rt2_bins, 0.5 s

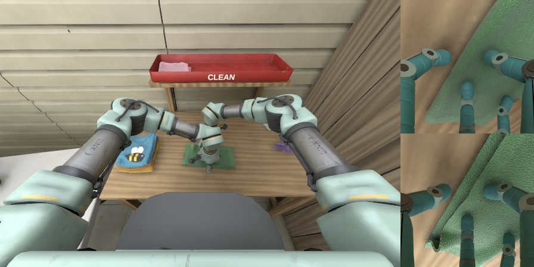R 558 -51 23, -3 1 -100, -100 6 3, 45, tips 0 -30 147, 26 15 146, -26 15 146. L 447 -42 23, 8 0 -100, 55 83 5, 45, tips 0 30 146, 26 -15 147, -26 -15 147. Base. Head 0 48. Camera 106 0 639, 66 0 -75, 0 -100 0

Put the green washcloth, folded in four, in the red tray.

0 127 128 126 128 128 128 176 128 128 128 128 128 128 128 128 128 128 128 123 128 128 128 175 128 128 128 128 128 128 128 128 128 128 128 128 128 128
